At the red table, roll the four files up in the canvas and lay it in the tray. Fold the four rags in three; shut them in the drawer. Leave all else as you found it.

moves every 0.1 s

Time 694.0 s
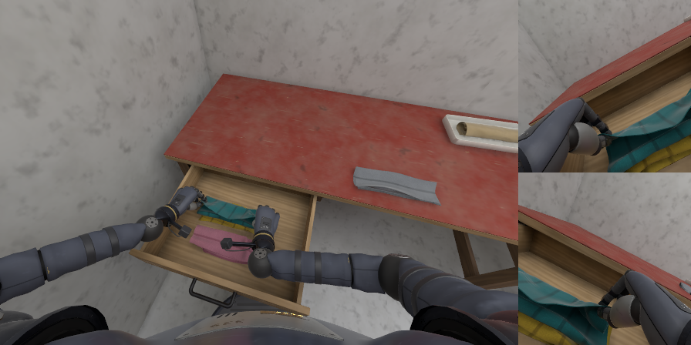C555 R499673326490587549526455585000t513541624i517551626m506545563r490543556l478542551e575624268 L448672339533588535474544414000t511460625i517452625m506455562r490457556l478458551e378597256 E500554

R498508491506500498500 L498509491507499498500
R498508492506500498500 L497511490507499498500
R498508492506500498500 L498510491506500498500
R498507494505500499500 L499507493505501499500e503506492
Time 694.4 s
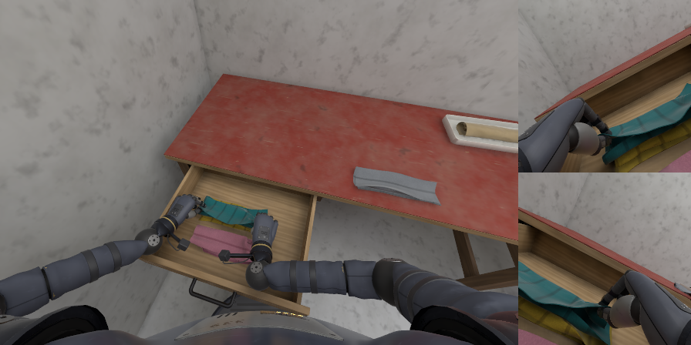C555 R498676322492582557524447581000t513541624i517551626m506545563r490543556l478542551e572626266 L447676335535583543476552418000t511460625i517452625m506455562r490457556l478458551e380603249 E500554

R498505496504500499500 L499505495504500499500
hold
R500501499 L500502500501500500500
hold
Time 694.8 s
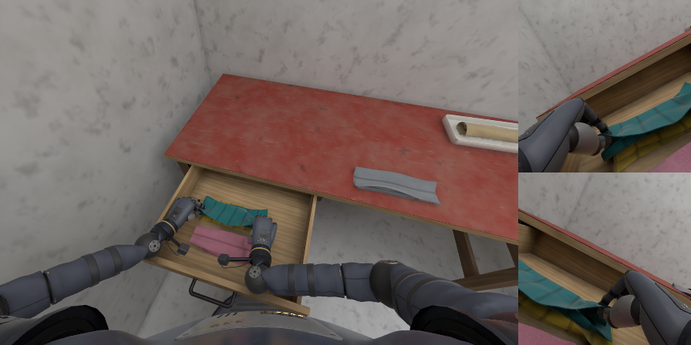C555 R497677322492581559524444580000t513541624i517551626m506545563r490543556l478542551e571626265 L447677335536582545477555420000t511460625i517452625m506455562r490457556l478458551e380604247 E500554

hold
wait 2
R501499502499500501500 L501499501499500500500
R501495504497500501500 L501497503497500501500
R502492506495500501500 L501495506496500502500
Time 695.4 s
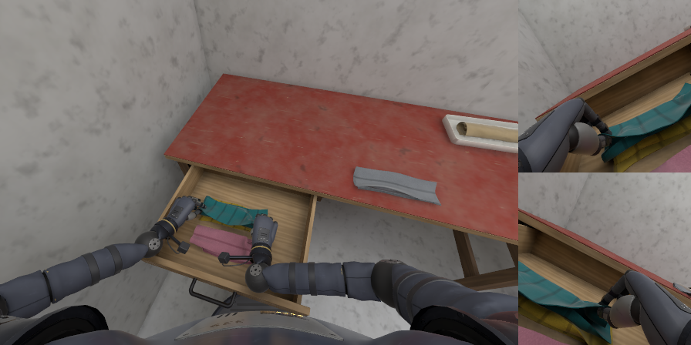C555 R498676322492582557524446581000t513541624i517551626m506545563r490543556l478542551e572626266 L447676335535583544476553419000t511460625i517452625m506455562r490457556l478458551e380603248 E500554

R502490507493500502500 L502494507495500502500
R502488508493500502500 L502493508495500501500
R502488508494500502500 L503493507495500501500
R503491510494500502500 L504493508495500501500
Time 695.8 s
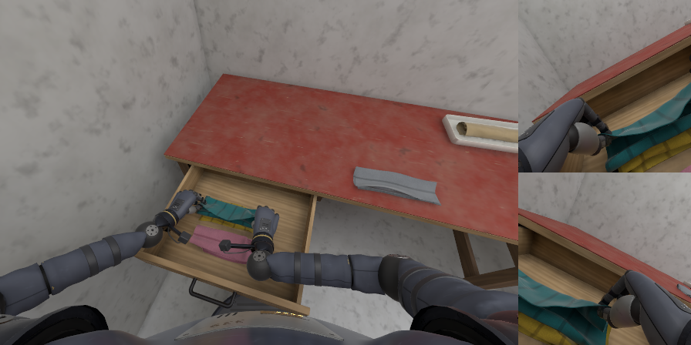C555 R498671325489587549526455586000t513541624i517551626m506545563r490543556l478542551e575624268 L448673338533586538475547415000t511460625i517451625m506455562r490457556l478458551e379601250 E500554

R503493512495500501500 L503494509495500502500
R503494513497500501500e504494510 L502495509495501502500
R503496513498500501500e504494510 L502495509496500501500
R504497513 L502495509496500501500
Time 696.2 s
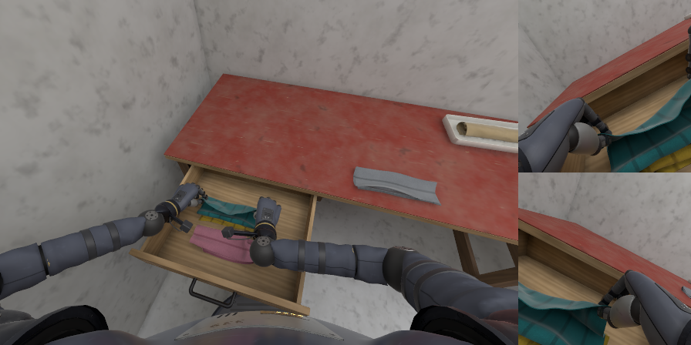C555 R500668331488589544526461588000t513541624i517552626m506545563r490543556l478542551e577622272 L449670342532589531474540412000t511460625i517451625m506455562r490457556l478458551e378596259 E500554

R504498513499500500500 L502495508496500501500
R504502513501500500500 L503496509497500501500
R504505513503500499500 L503497509498500501500
R503506512505500498500 L503498509498500501500
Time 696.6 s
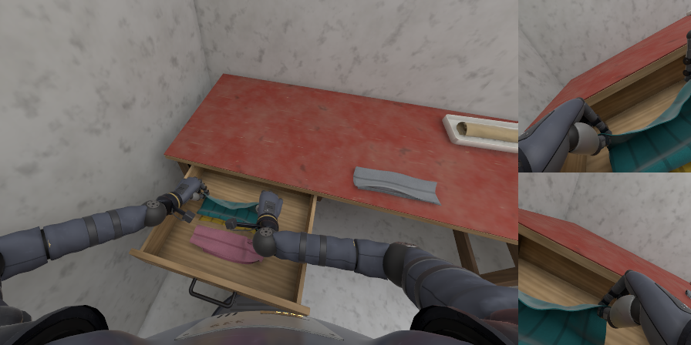C555 R501668336488589545526459587000t513541624i517552626m506545563r490543556l478542551e578621273 L450668346530591527473536411000t511460625i517451625m506455562r490457556l478458551e378592265 E500554

R502507511506500498500 L502499509498500501500
R503509510507500498500 L502500508
R503510509508500498500 L503501508499500500500
R502512508508500498500 L503501508500500500500
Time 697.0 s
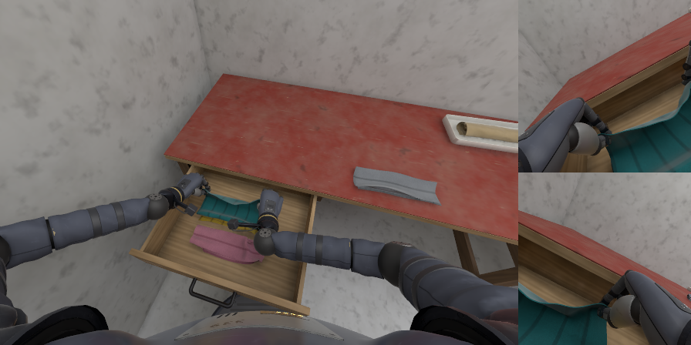C555 R503671341491584554525450583000t513541624i517551626m506545563r490543556l478542551e576621274 L451668349530592525473534410000t511460625i518451625m506455562r490457556l478458551e379591270 E500554

R502513507508500498500 L502503507501500500500
R502512506508500497500 L502504506502500499500
R501511505508500498500 L502503505
R500509504506500499500 L501502504
